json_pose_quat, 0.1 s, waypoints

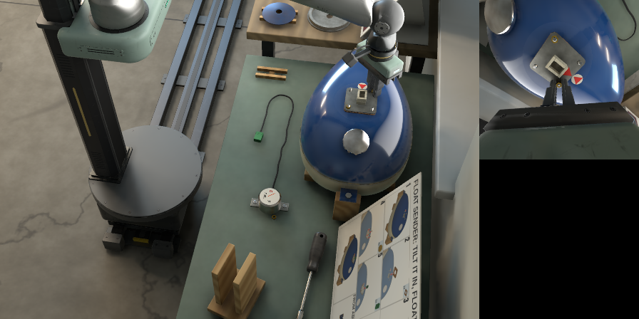R 748 -188 224, 1 0 -100, -71 70 -1, 10. Camera 680 -1315 1399, -14 59 -80, 98 19 -4
{"arm": {"position": [0.748, -0.188, 0.224], "rotation": [0.006, -0.384, 0.923, -0.004], "gripper": 0.010}}

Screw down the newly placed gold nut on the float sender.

{"arm": {"position": [0.748, -0.188, 0.225], "rotation": [0.007, -0.241, 0.970, -0.003], "gripper": 0.008}}
